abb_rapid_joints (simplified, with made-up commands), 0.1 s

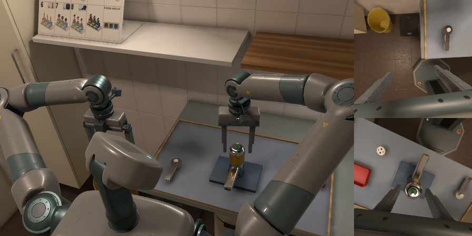R joints 134 33 -126 112 -58 71 52, 532 -179 148, 0 0 -100, -17 99 0, 74. L joints 112 51 -82 133 -62 99 -95, 401 227 175, 0 0 -100, 0 -100 0, 128. Torso joints 567. Camera -311 -288 965, 73 28 -62, 29 -95 -8
T_ROB_R: MoveAbsJ [134.5,33.3,-125.8,112.1,-58.1,71.3,51.9], v10, fine, tool0;
T_ROB_R: g_MoveTo 74.3;
T_ROB_L: MoveAbsJ [112.4,51.2,-81.5,132.9,-61.8,98.8,-95.0], v10, fine, tool0;
T_ROB_L: g_MoveTo 128.0;
Set_torso [566.6];

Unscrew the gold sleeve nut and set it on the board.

T_ROB_R: MoveAbsJ [132.5,33.2,-127.0,113.6,-60.7,68.6,75.4], v200, fine, tool0;
T_ROB_L: MoveAbsJ [112.6,51.2,-81.5,132.9,-61.6,98.9,-95.0], v10, fine, tool0;
Set_torso [565.3];
